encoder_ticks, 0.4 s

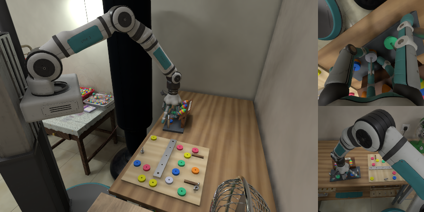R joints -3 58 84 0 38 43, 660 33 40, 0 0 -100, 77 -64 0, 31, tips 0 -22 146, 98 -32 141, 14 19 146, -14 20 146, -105 -34 136. Torso joints 744. Camera 169 -811 612, 38 80 -46, 90 -43 1
2014,2705,3005,2052,2481,2532,31,0,-22,146,98,-32,141,14,19,146,-14,20,146,-105,-34,136,744

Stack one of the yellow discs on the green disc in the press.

2014,2653,3027,2052,2511,2532,36,0,-26,146,107,-35,134,16,21,146,-15,22,146,-110,-35,132,744
